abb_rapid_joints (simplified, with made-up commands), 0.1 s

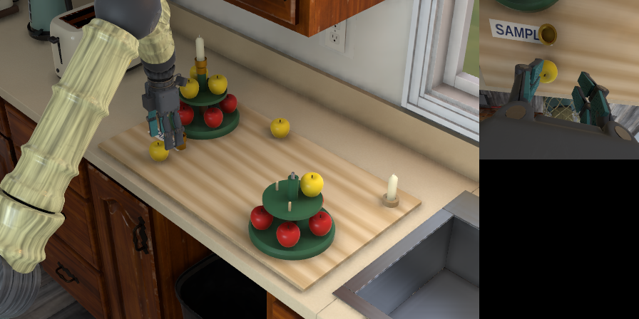R joints 136 5 26 96 -29 -49 59, 770 -41 1007, 0 -1 -100, -38 -92 1, 64. Torso joints 636. Camera -479 -1105 2112, 67 45 -59, 55 -84 -2
MoveAbsJ [136.1,4.9,25.9,95.8,-29.2,-48.6,59.1], v10, fine, tool0;
g_MoveTo 64.4;
Set_torso [636.2];

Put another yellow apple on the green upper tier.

MoveAbsJ [135.2,3.0,26.7,95.0,-28.5,-47.9,60.2], v200, fine, tool0;
